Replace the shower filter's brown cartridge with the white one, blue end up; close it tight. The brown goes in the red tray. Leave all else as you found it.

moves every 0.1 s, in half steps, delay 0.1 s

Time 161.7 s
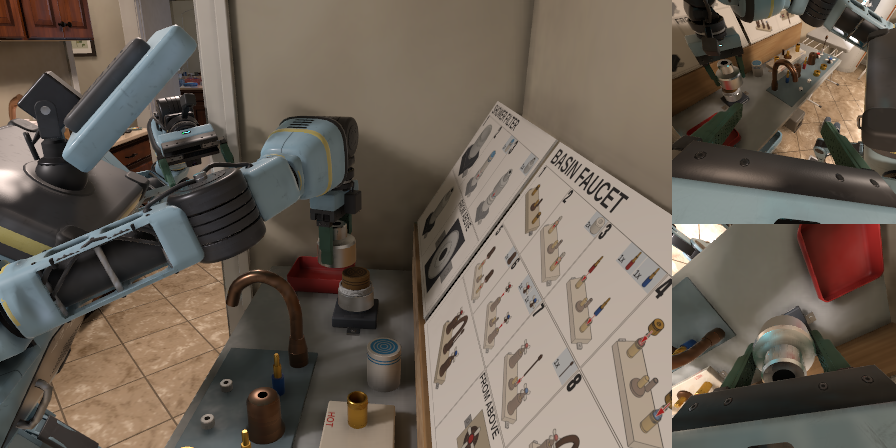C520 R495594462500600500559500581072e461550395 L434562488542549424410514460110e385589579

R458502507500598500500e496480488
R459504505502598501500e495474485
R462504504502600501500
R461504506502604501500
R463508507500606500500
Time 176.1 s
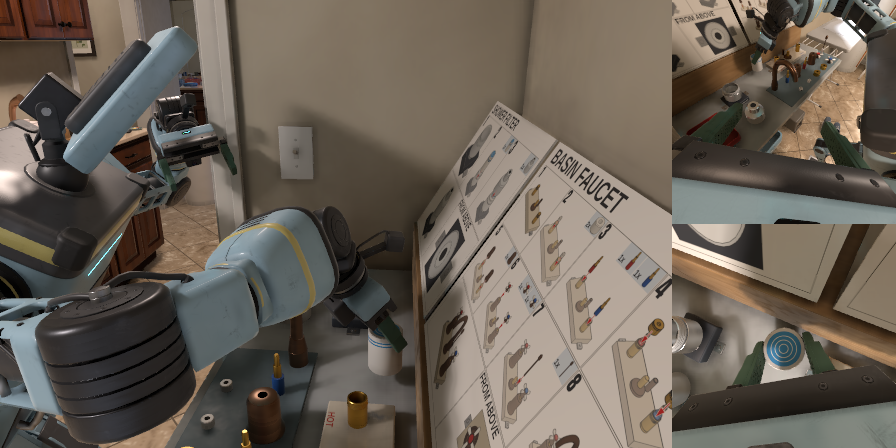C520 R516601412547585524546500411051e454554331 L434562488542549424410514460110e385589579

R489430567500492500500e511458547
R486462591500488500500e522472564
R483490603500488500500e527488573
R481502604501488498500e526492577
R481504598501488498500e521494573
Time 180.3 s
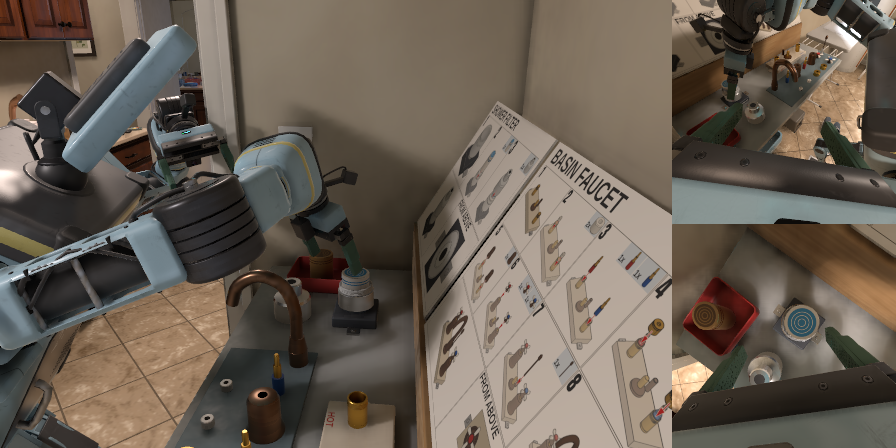C520 R491599464522596517566499424110e463548381 L434562488542549424410514460110e385589579

R422516508473488530500
R447510505483492521500
R470506501490496513500
R483504500493498506500
R491502501497500503500
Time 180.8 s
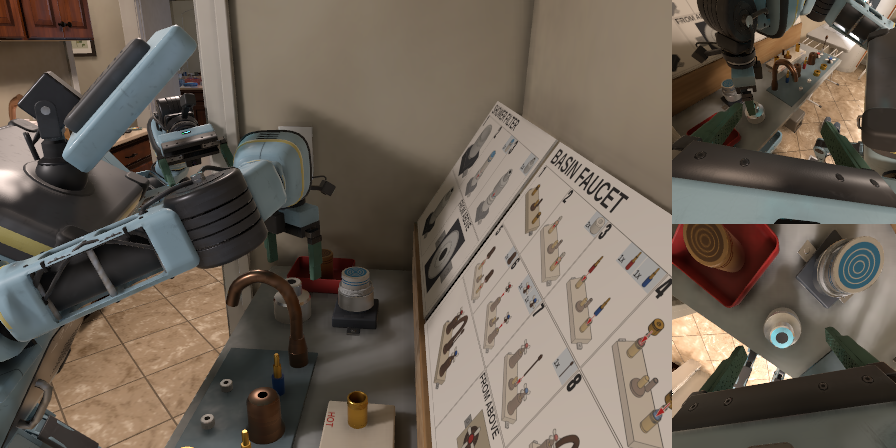C520 R476602465500600501572500430110e462549390 L434562488542549424410514460110e385589579

hold
hold
hold
R500526500500500500480
R499556502
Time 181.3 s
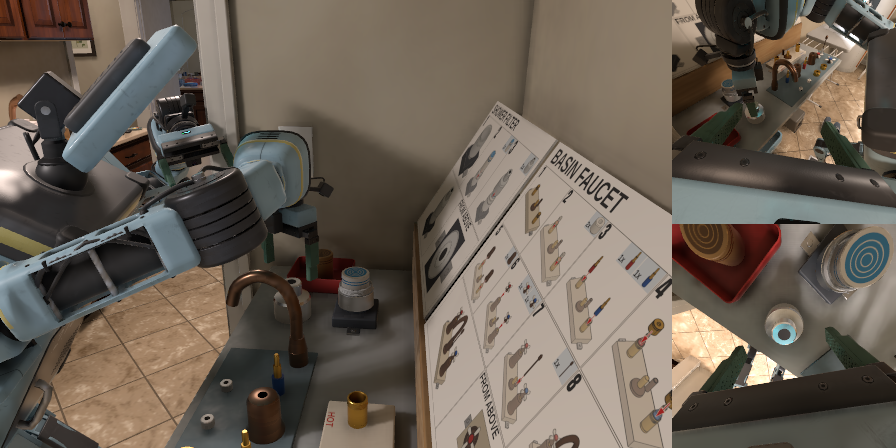C520 R475604465500600500572500430100e462550390 L434562488542549424410514460110e385589579

R498580499e510530497
R498586499
R498570499
R497548501
R500524500
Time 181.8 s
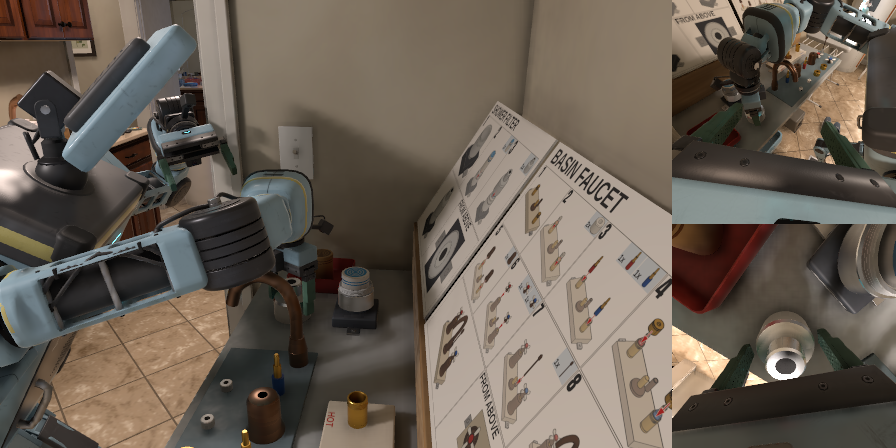C520 R475623465500600500572500430090e464558390 L434562488542549424410514460110e385589579

hold
hold
hold
R500500500500500500464
hold
hold
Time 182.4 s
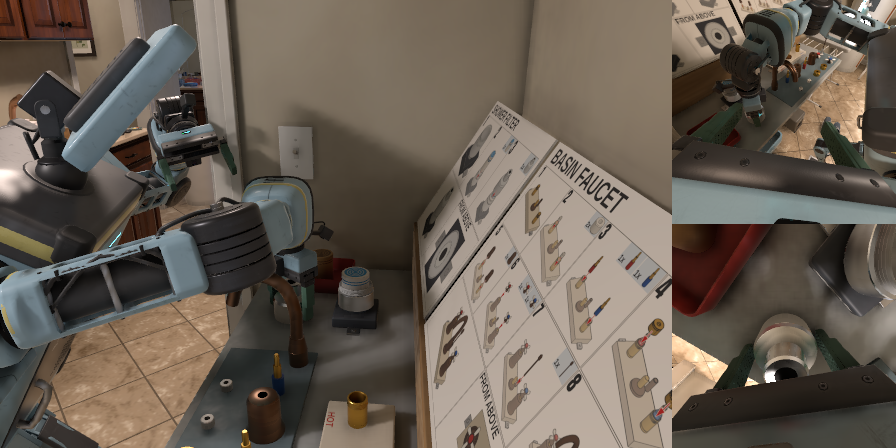C520 R475624465500600500572500430072e464559390 L434562488542549424410514460110e385589579

hold
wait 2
R500486500
R500462500
R502434501
R502410501
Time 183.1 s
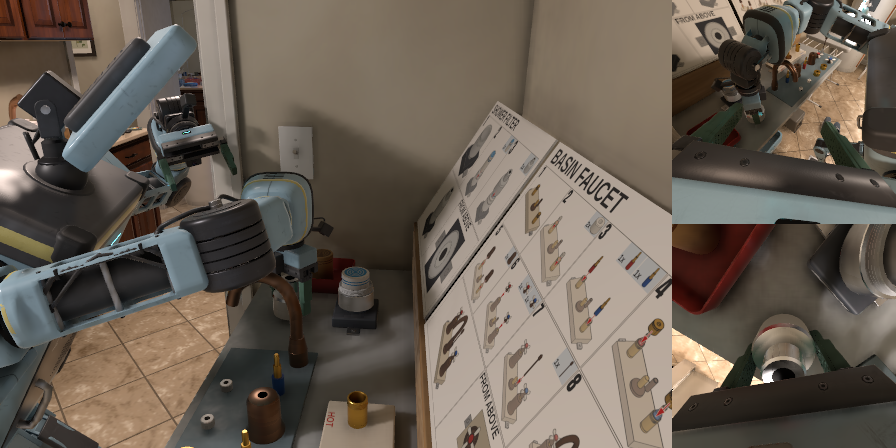C520 R475618465500600500572500430072e464555390 L434562488542549424410514460110e385589579

R508400501500496500500
R520404499500492500500
R527426498500468500500
R527458496498428499500
R527482496498402499500
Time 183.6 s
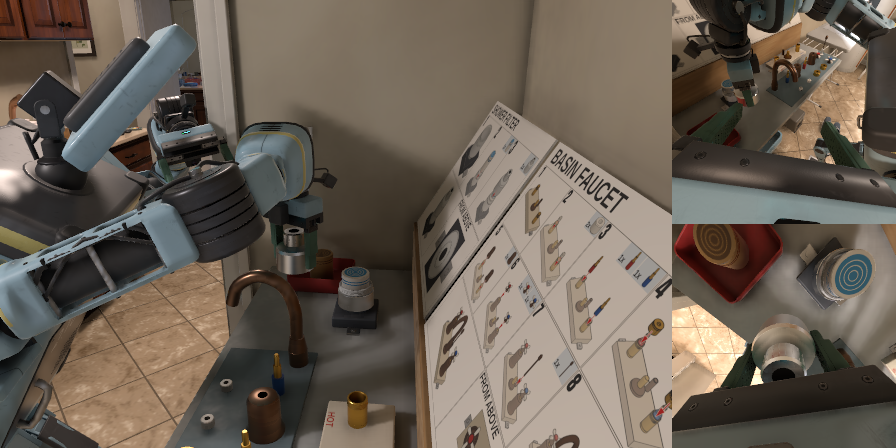C520 R479595465500600500584500445072e461548391 L434562488542549424410514460110e385589579

R529490496500396500500
R534494496500398500500
R536496495500400500500
R536500495500400500500
R537500498500402500500
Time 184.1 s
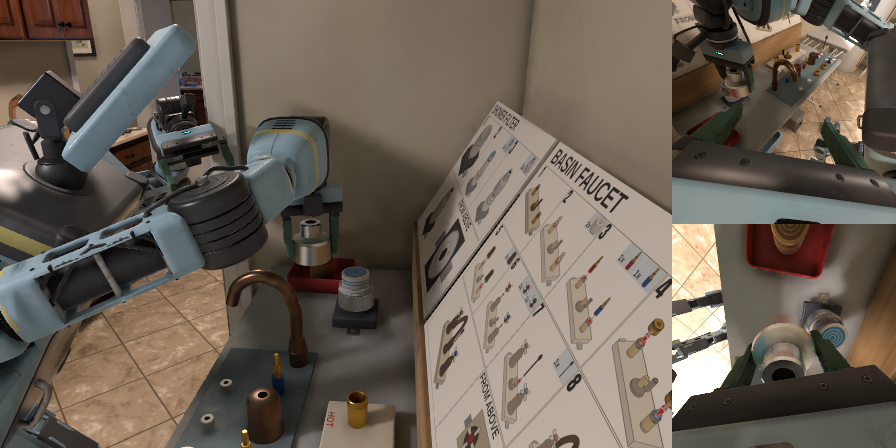C520 R488593464499600500593501536072e462552393 L434562488542549424410514460110e385589579

R538500496498402499500
R538500496498400499500
R538500496500400500500
R536500495500404500500
R536500495500406500500
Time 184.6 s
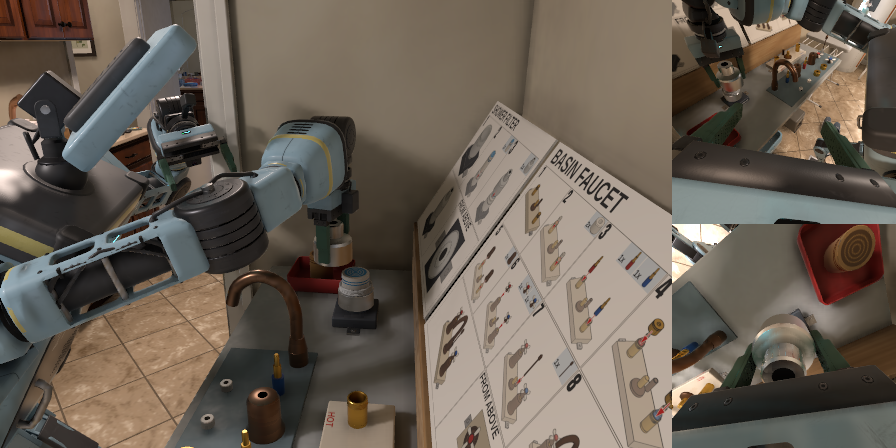C520 R498594463499600500527501596072e461555398 L434562488542549424410514460110e385589579

R536502497500404500500
R532504495500410500500
R519502497500442500500
R507500498501478498500
hold
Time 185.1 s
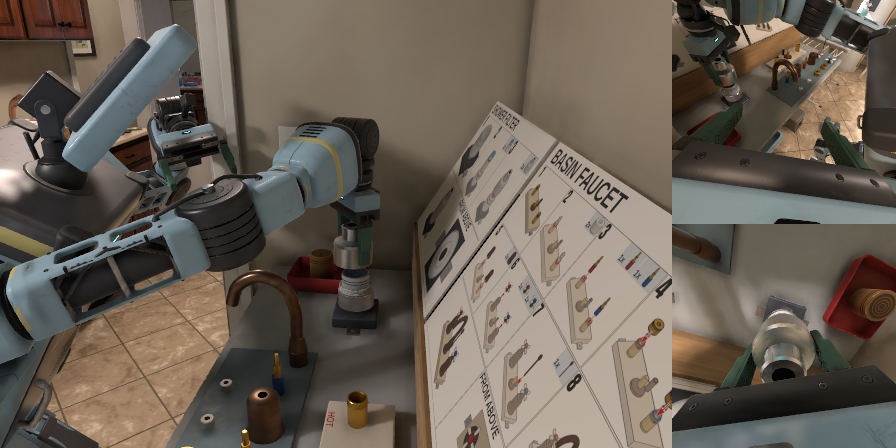C520 R506594462499600500458500591072e460556402 L434562488542549424410514460110e385589579

hold
R504512500500496500500
R507526498500492500500
R505530498500482500500
R503526499500470500500
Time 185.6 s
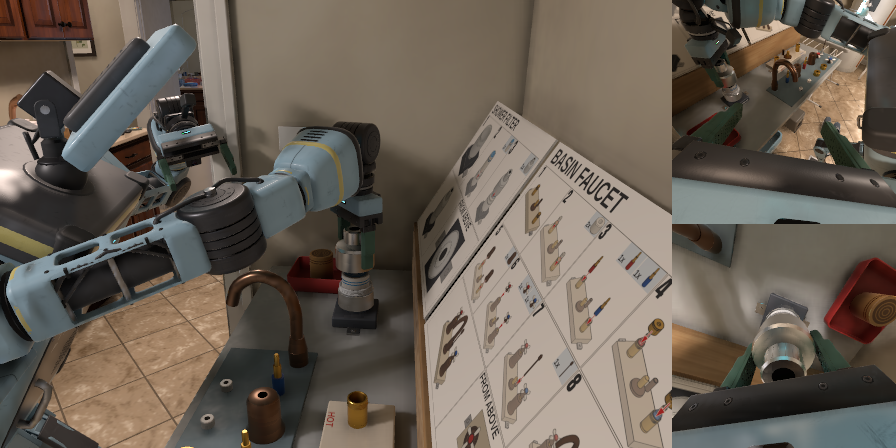C520 R507598462500600500453500589072e461558401 L434562488542549424410514460110e385589579

R501526498500466500500
R500524500500468500500
R500520500500476500500
R500516500500484500500
R500516500
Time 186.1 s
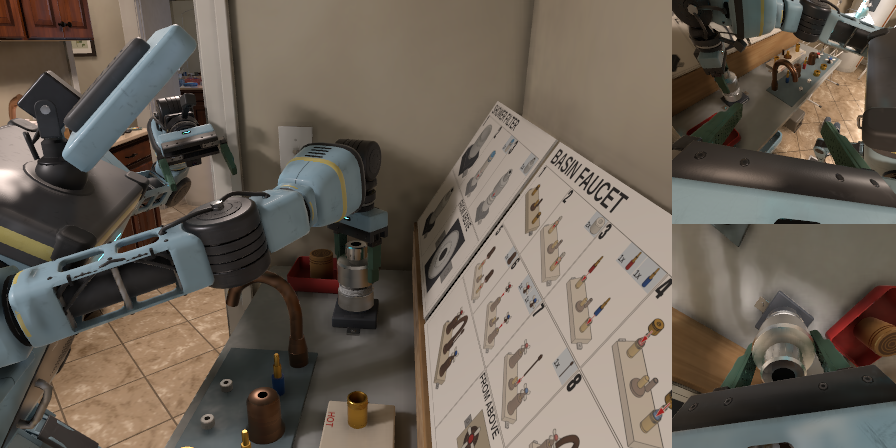C520 R507604461500600500432500573072e462562400 L434562488542549424410514460110e385589579

R498516499
R500510500
hold
hold
R502504501498546499500
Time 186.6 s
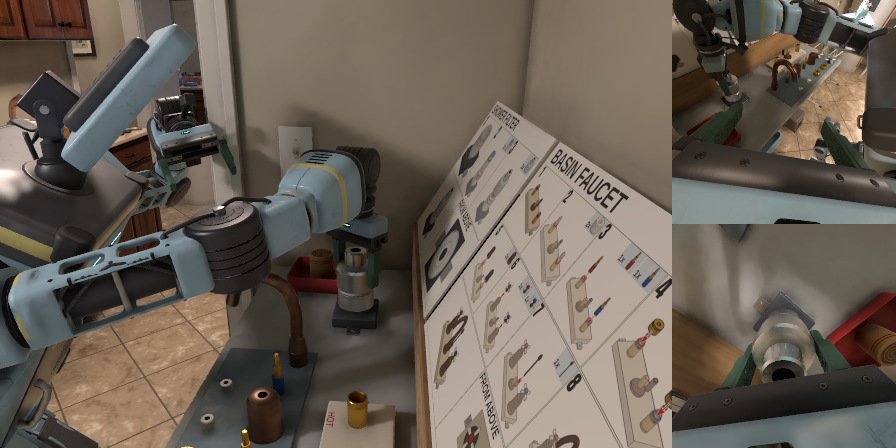C520 R506606461500600500430500572072e462563400 L434562488542549424410514460110e385589579

R502504501498592499500
R500506500500610500500
R500506500500612500500
R499506502500612500500
R499506502500612500500e499494504
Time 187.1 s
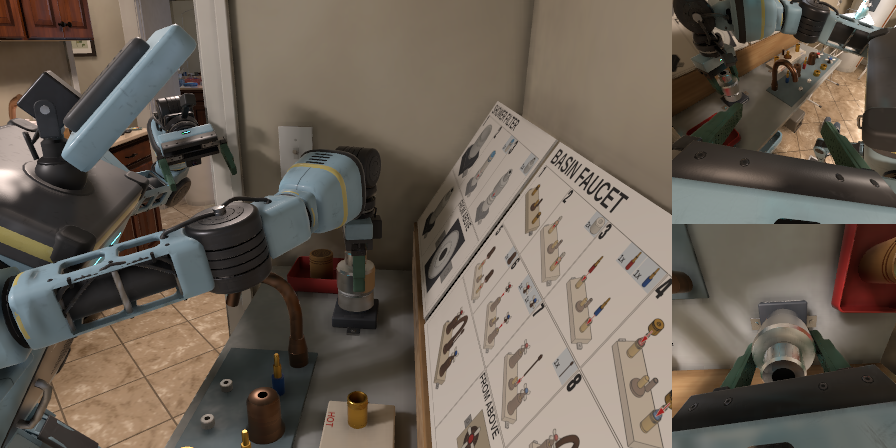C520 R507607461500600500518500598072e462562399 L434562488542549424410514460110e385589579

R499506502500612500500
R499506504500612500500
R500506504500612500500
R500506504500612500500
R500506504500612500500
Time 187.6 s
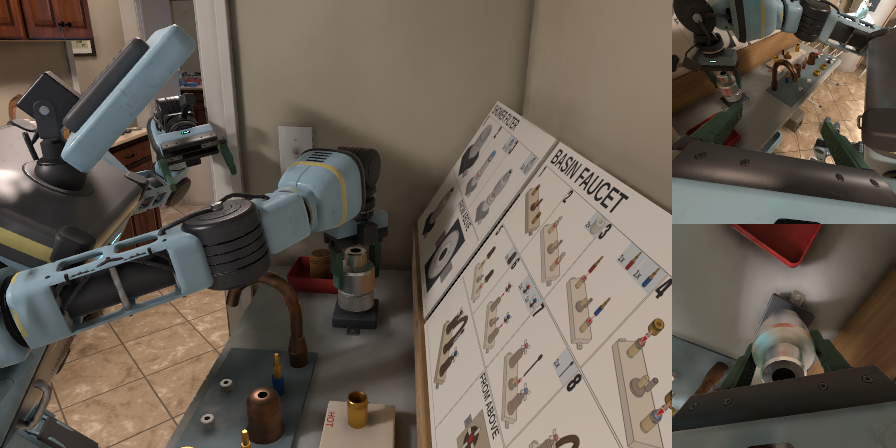C520 R506607461499600500594501534072e462561399 L433562488542549424410514460110e385589579

R502506505501612498500
R502506505501612498500
R502506505501612498500
R504506506501612498500
R504506506501612498500
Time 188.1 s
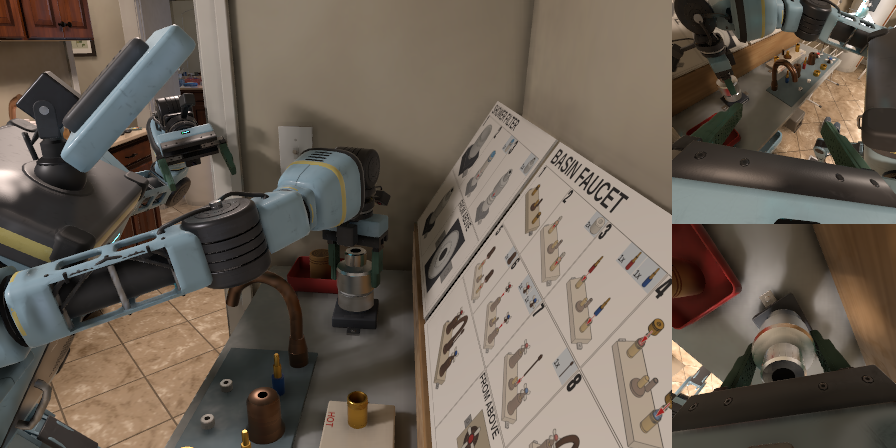C520 R506607461499600500578501437072e462561399 L433562488542549424410514460110e385589579

R505506504501612498500
R505506504499612497500
R506506502499612497500
R506506502499612497500
R506506500499612497500e496490499
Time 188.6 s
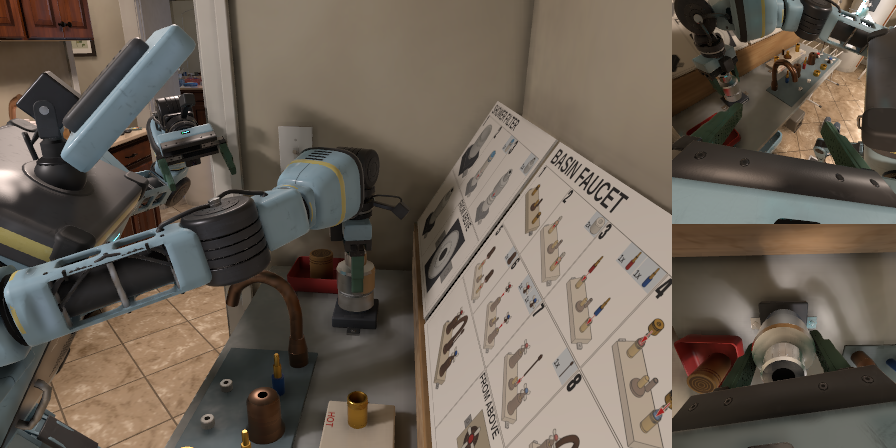C520 R506607461499600500485500401072e462560399 L433562488542549424410514460110e385589579

R506506500499612497500
R504506500498614499500
R504506500498614499500
R503506497498612499500
R503506497498612499500
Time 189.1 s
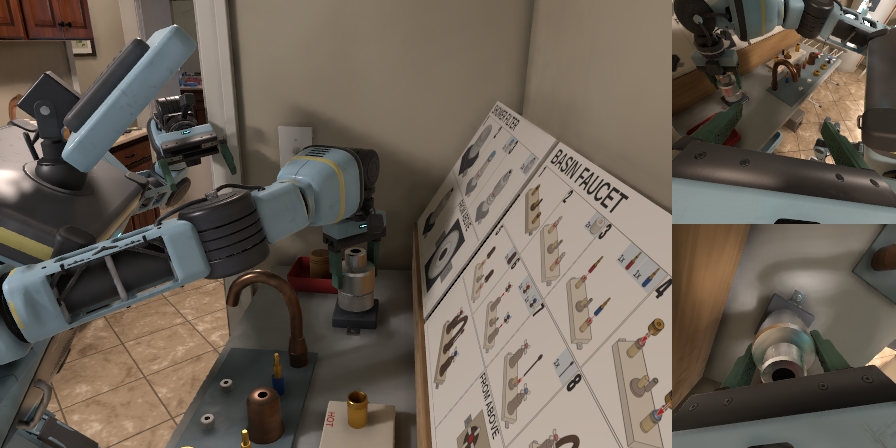C520 R506607462499600500407499463072e461558399 L434562488542549424410514460110e385589579

R501506496498612499500
R501506496498604499510
R500506496498566499500
hold
R500500500500504500500
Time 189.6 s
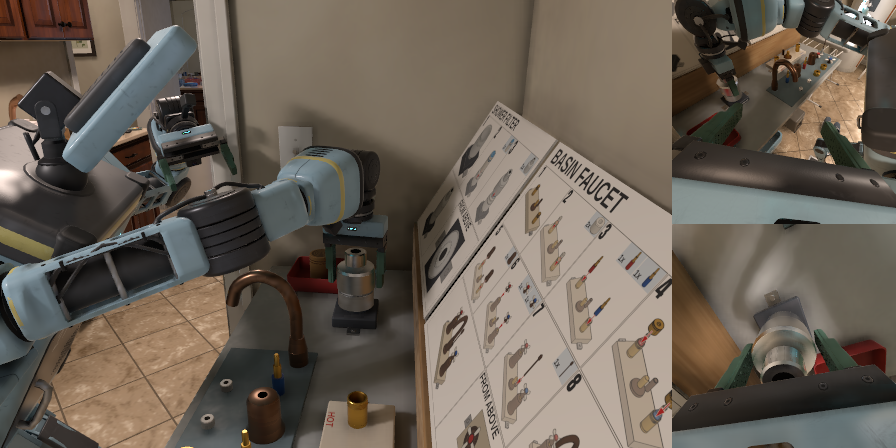C520 R506608461500600499405500532082e461557399 L434562488542549424410514460110e385589579

R500500500500494500500
R500500500500454500500
R500500500500412500500
R500500500500394500500
R500500500500390500500
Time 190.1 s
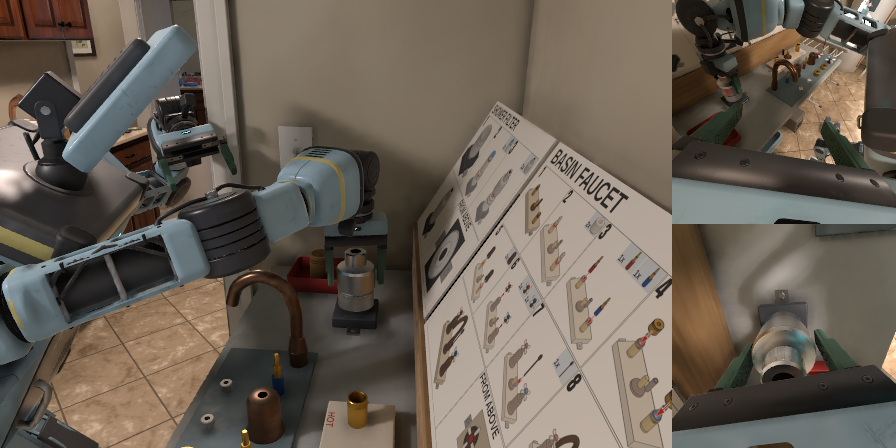C520 R506608461500600500402500479082e462558399 L434562488542549424410514460110e385589579

R500500500500388500500
R500500500500388500500
R500500500500390500500
R500500500498390499500
R500500500498390499500
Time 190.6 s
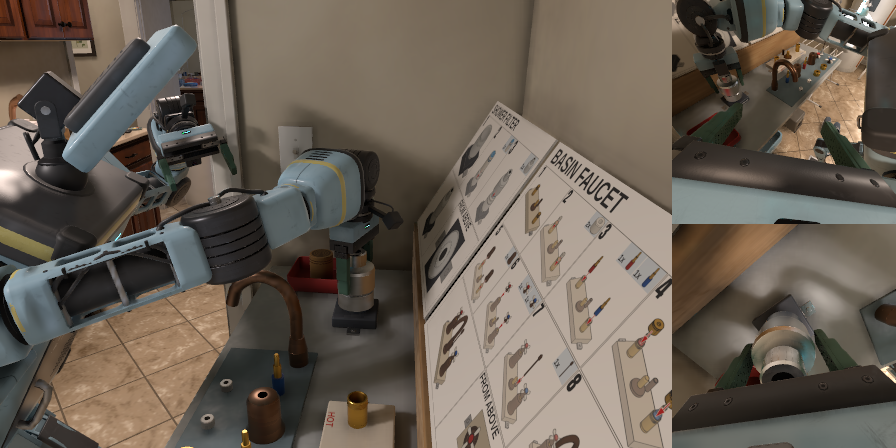C520 R506608461500600500470500405082e462559398 L434562488542549424410514460110e385589579

R499500502499390502500
R500500500499390502500
R500500500500388500500
R500500500500388500500
R500500500500390500500
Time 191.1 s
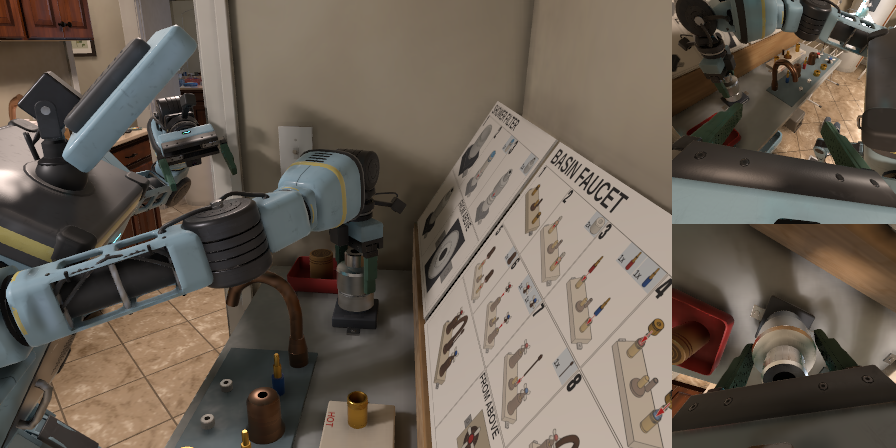C520 R506608461500600500567500426082e462561399 L434562488542549424410514460110e385589579

R500502500500390500500
R500502500500388500500
R500500500499390502500
R500500500499390502500
R500500500500388500500
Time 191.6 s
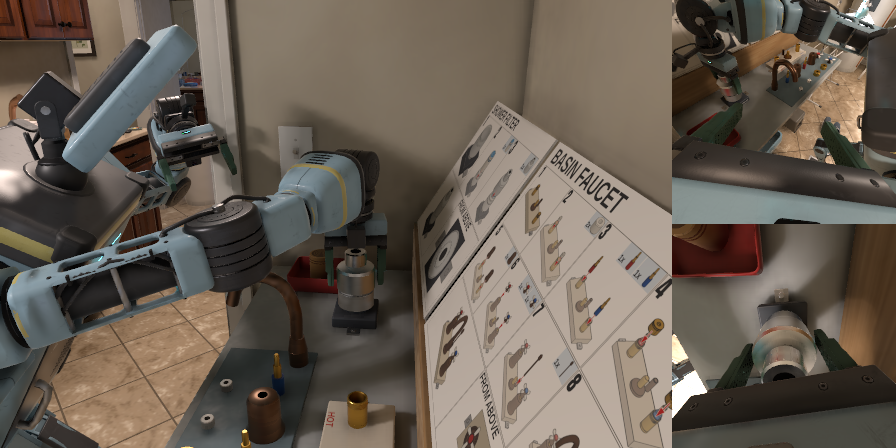C520 R506608461499600499598501520082e463562399 L434562488542549424410514460110e385589579

R500500500500388500500
R502500501500390500500
R499500502500398500500
R500500500500436500500
R501500498500478500500
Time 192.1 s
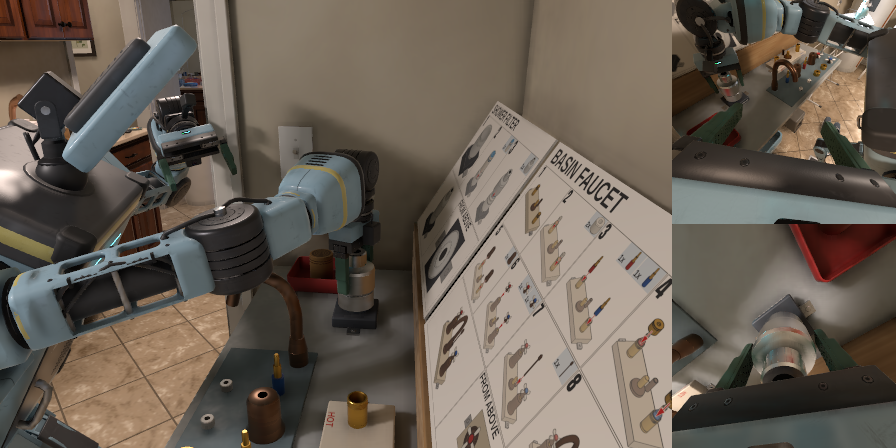C520 R506608461500600500545500589082e463563398 L434562488542549424410514460110e385589579

hold
R500500500500500500473
hold
hold
hold
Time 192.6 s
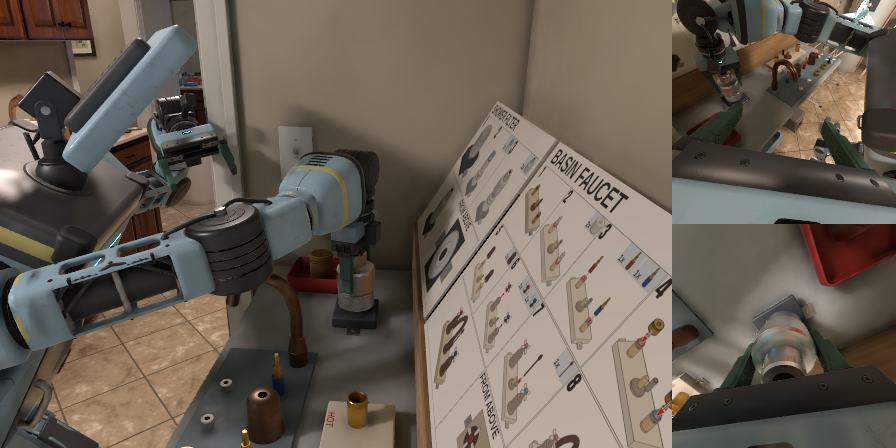C520 R506608461500600500543500590072e463563398 L434562488542549424410514460110e385589579

R500500500500508500500
R500500500500546500500
R500500500500588500500
R500500500500606500500
R500500500500610500500e497492501
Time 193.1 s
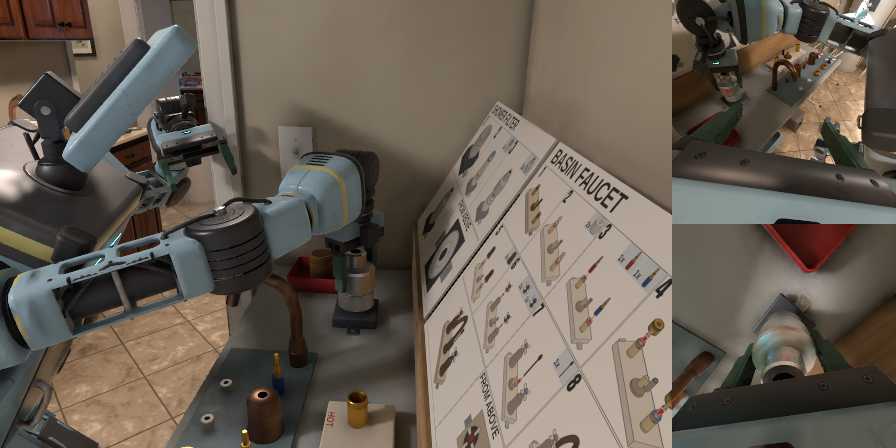C520 R506608461500600500584500554071e463562399 L434562488542549424410514460110e385589579

R500500500500612500500
R500500500500612500500
R500500500500610500500
R500500500500610500500
R500500500501610498500
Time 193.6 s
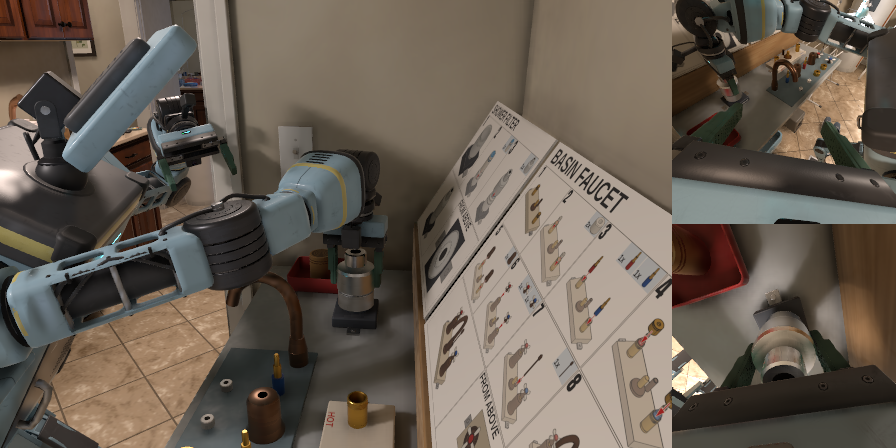C520 R506608461499600499589500455071e462561399 L434562488542549424410514460110e385589579

R500500500501610498500
R500500500501612498500
R500500500501610498500
R500500500501610498500
R500500500501610498500
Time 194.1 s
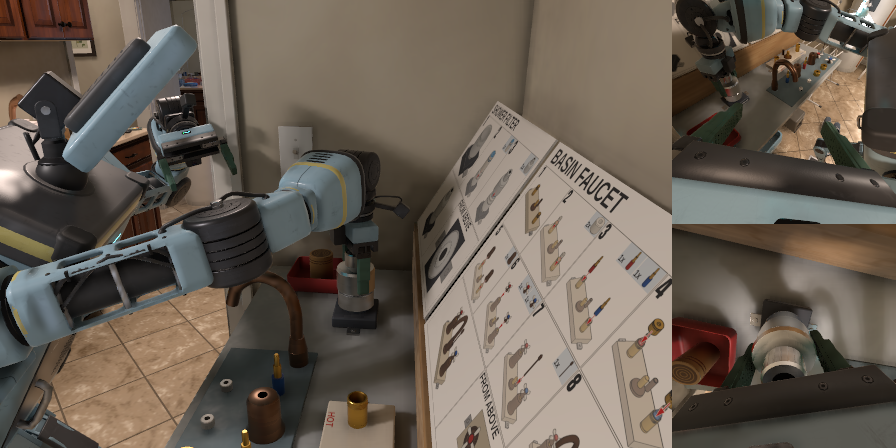C520 R506608461499600500506500400071e462560399 L434562488542549424410514460110e385589579

R500500500499610497500
R500500500499612497500e496488499
R500500500499612497500
R500500500499610497500
R500500500501610498500
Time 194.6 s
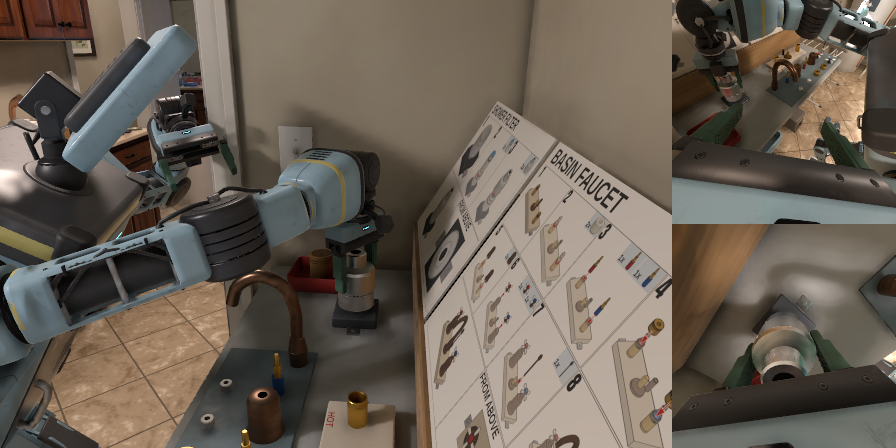C520 R506608461499600500417499444071e462558399 L434562488542549424410514460110e385589579

R500500500501612498500
R500500500501612498500
R500500500499604497500
R500500500499564497500
R500500500499522497500
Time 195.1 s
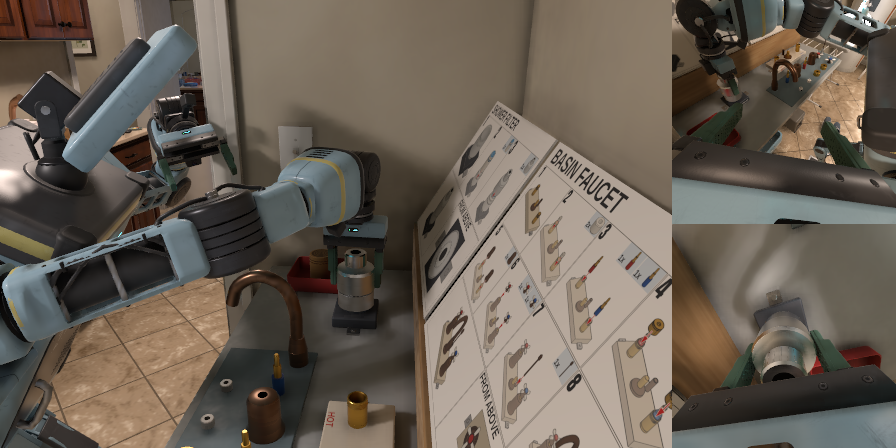C520 R506608461499600500405499531071e462557399 L434562488542549424410514460110e385589579

hold
hold
R500500500499500497510
hold
hold
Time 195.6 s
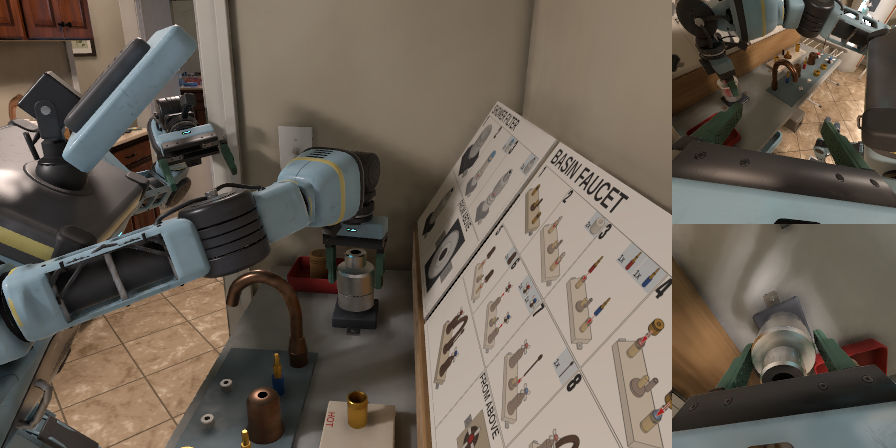C520 R506608461500600500405500532081e462557399 L434562488542549424410514460110e385589579

R503500499500500500500
R503500499500476500500
R500500500500432500500
R498500499500400500500
R500500500500390500500
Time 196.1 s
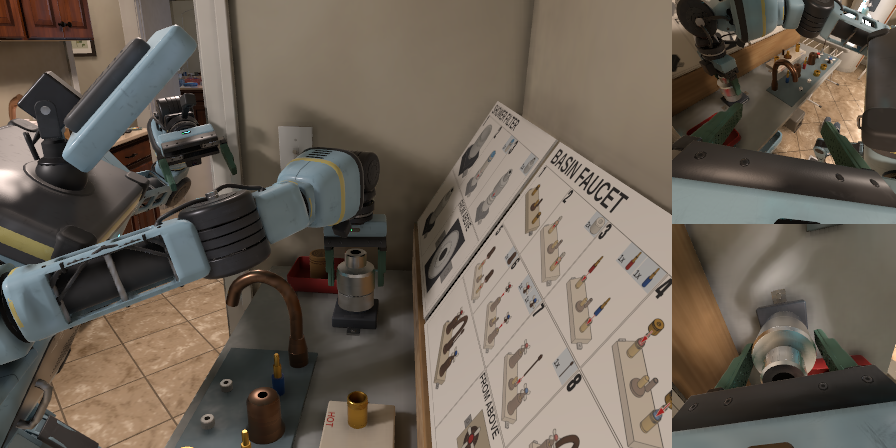C520 R506608461500600500401500489081e462558398 L434562488542549424410514460110e385589579

R500500500500390500500
R500500500498388499500
R500500500498388499500
R499502502499390502500
R500502500499390502500
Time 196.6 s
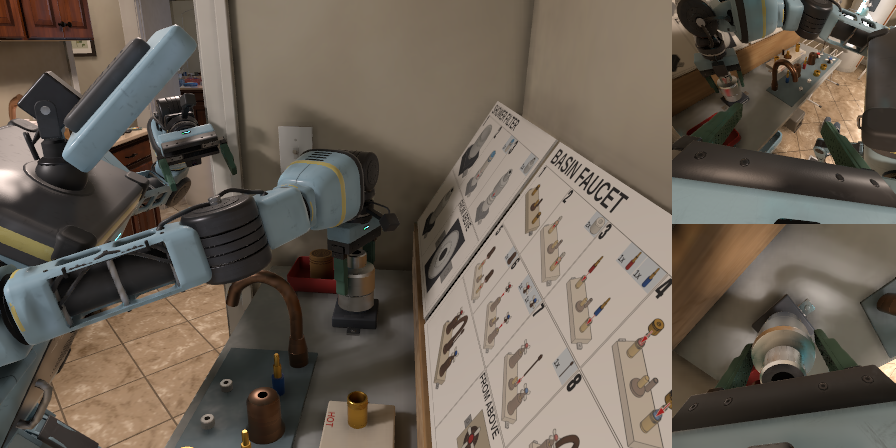C520 R506608461500600500460499408081e462560399 L434562488542549424410514460110e385589579

R500500500500390500500
R500498500500390500500
R500500500500390500500
R499500502500388500500
R500500500500388500500
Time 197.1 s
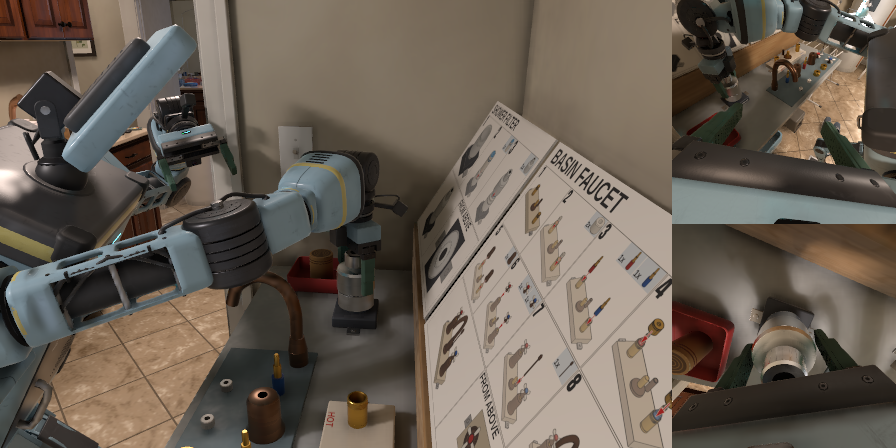C520 R506608461500600500559500419081e462561398 L434562488542549424410514460110e385589579

R500500500500390500500
R500500500500390500500
R500500500499390502500
R500500500499390502500
R500500500500388500500
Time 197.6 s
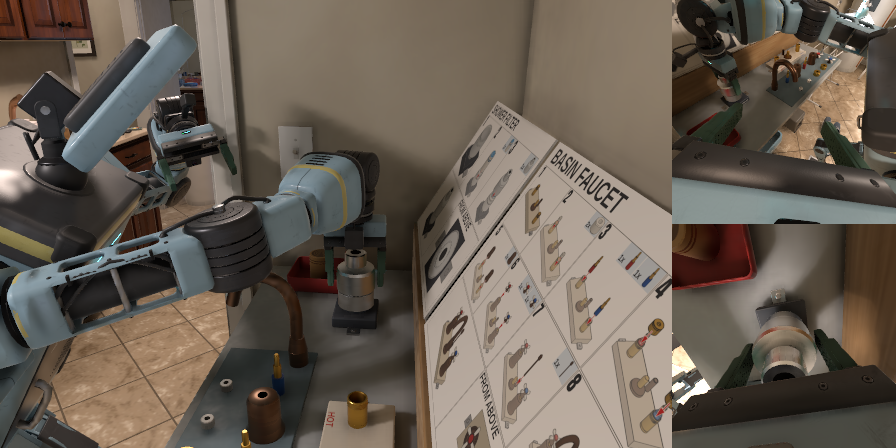C520 R506608461499600500600501510081e463562399 L434562488542549424410514460110e385589579

R500500500500388500500
R500500500500390500500
R500500500500390500500
R502500501500414500500
R502500501500458500500
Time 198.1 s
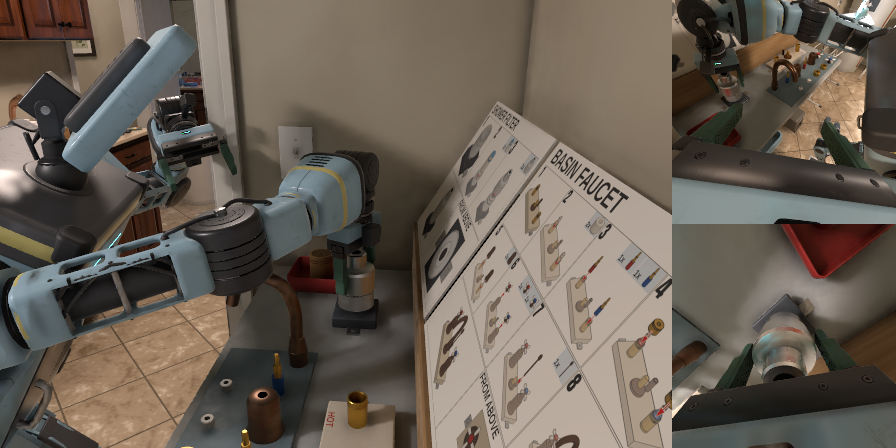C520 R506608461500600500548500588081e463563398 L434562488542549424410514460110e385589579

hold
hold
R498500499500500500473
hold
R500500500
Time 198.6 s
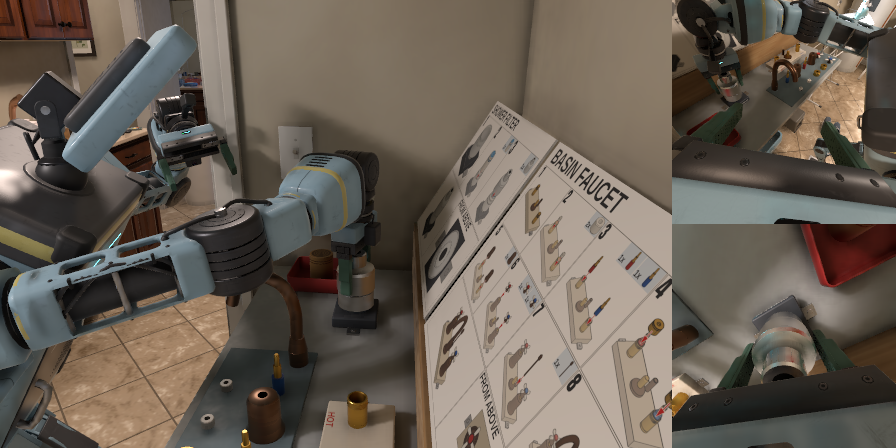C520 R506608461500600500543500590072e463563398 L434562488542549424410514460110e385589579

hold
R500500500500526500500
R500502500500570500500
R500502500500600500500
R500502500500610500500
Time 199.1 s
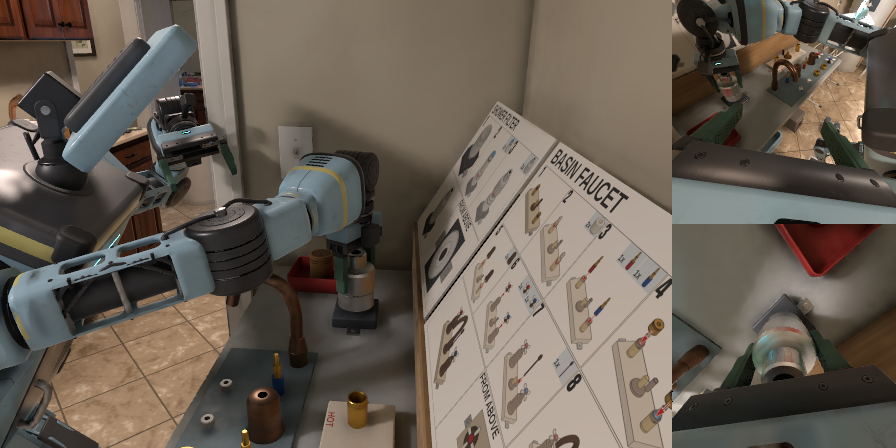C520 R506608461500600500578500563072e463563399 L434562488542549424410514460110e385589579

R501502498500612500500e498492499
R501502498500610500500
R501502498500610500500
R500502500500612500500
R500502500501612498500
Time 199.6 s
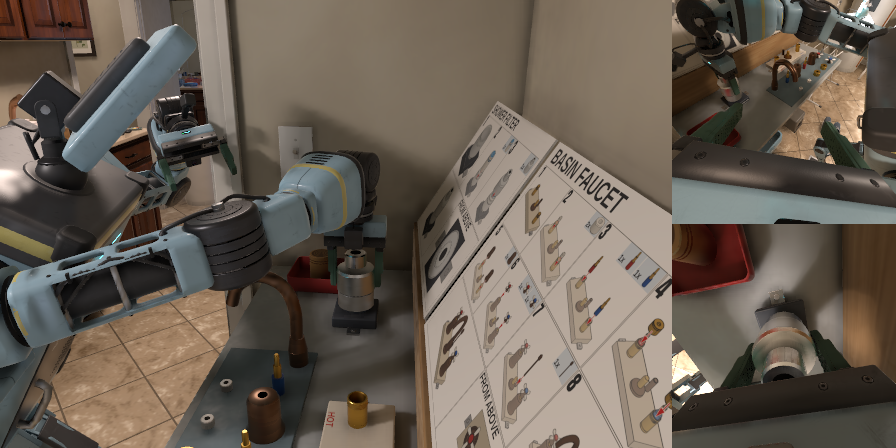C520 R506608461499600500593501464072e462561399 L434562488542549424410514460110e385589579

R498502499501610498500
R498502499501610498500
R498502499501610498500
R498502499501612498500
R498502499500612500500
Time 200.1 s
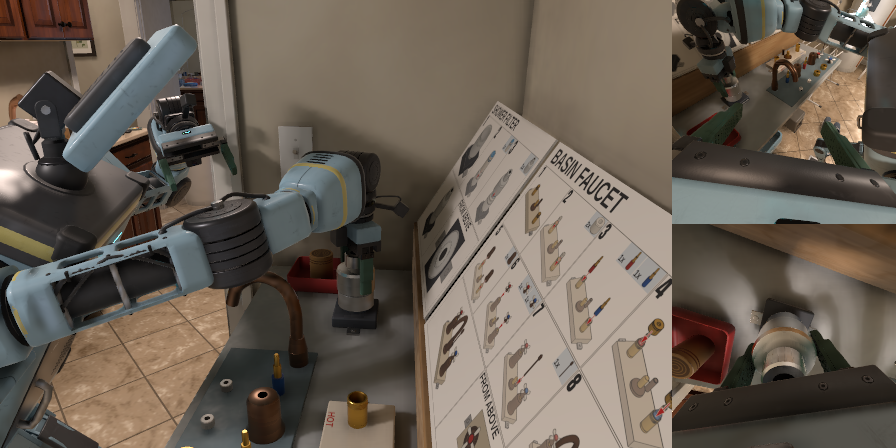C520 R506608461499600500516500401072e462561399 L434562488542549424410514460110e385589579

R498502499500610500500
R498502499498610499500
R498502499498610499500
R497502501498610499500
R499502502498610499500e495488502
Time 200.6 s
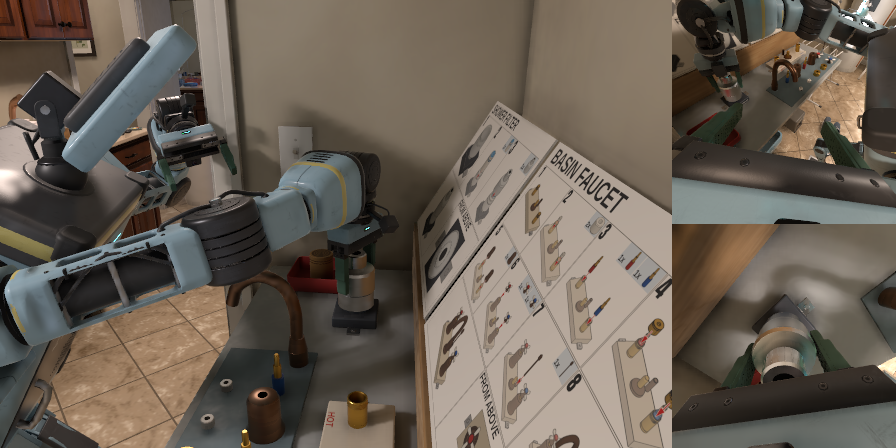C520 R506609461499600500423499436072e462560399 L434562488542549424410514460110e385589579

R499502502498610499500
R499502502500610500500
R499502502501612498500
R499502502500586500500
R499502502500542500500
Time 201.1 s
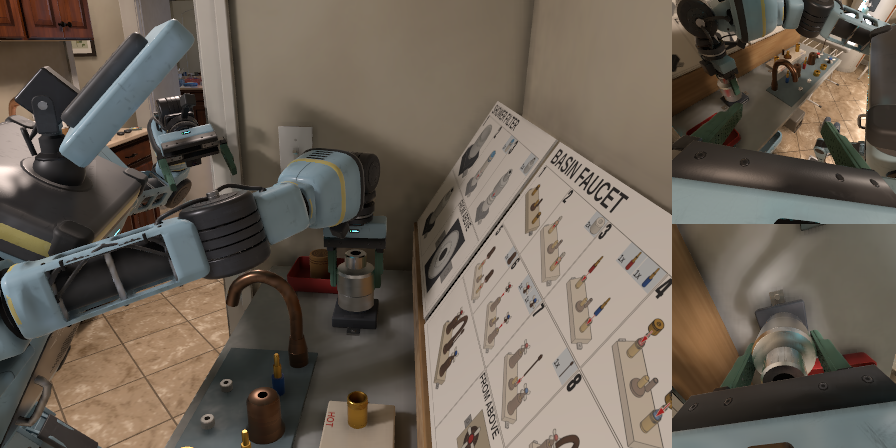C520 R506609461499600500404499527072e462557399 L434562488542549424410514460110e385590579

hold
hold
R500520500499500502500
hold
hold
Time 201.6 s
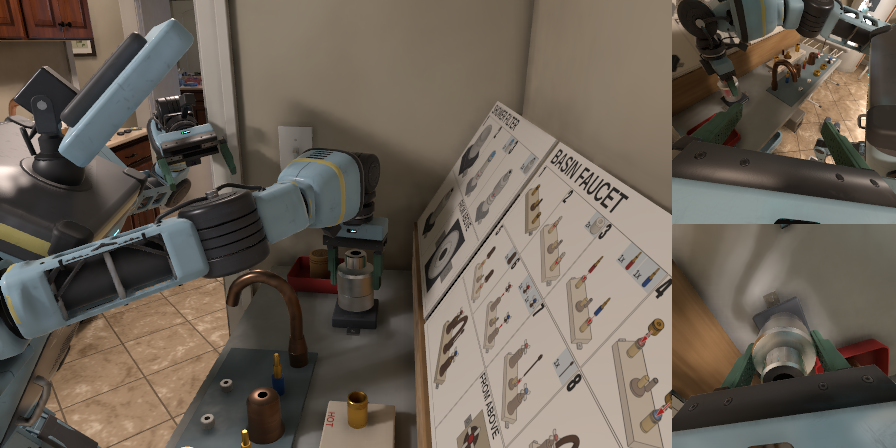C520 R506609461499600500406499533072e462558399 L433562488542549424410514460110e385590579

hold
R500520500499498502510
hold
hold
hold
R500496500501498498500
